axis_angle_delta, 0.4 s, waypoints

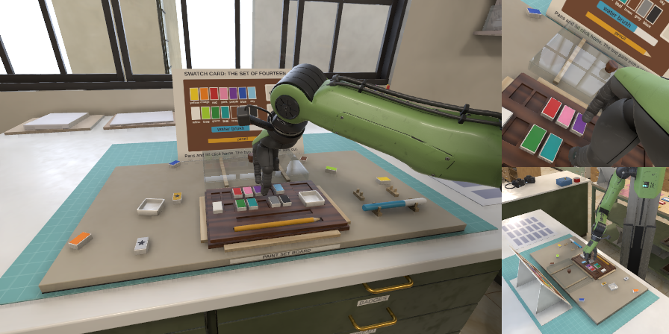R 457 -317 75, 0 10 -100, 74 -67 -7, 22, tips 15 21 124, 15 73 126, 6 44 74, -10 40 66. Camera 203 64 337, 54 -72 -44, -80 -60 1

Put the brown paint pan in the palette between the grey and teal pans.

position: 2.0 -14.9 1.2; rotation: -0.44 0.06 -0.90 18.0; thumb: 0.0 0.0 0.0; index: 0.0 0.0 -0.1; middle: 0.0 -0.1 0.0; ring: 0.0 0.0 0.0
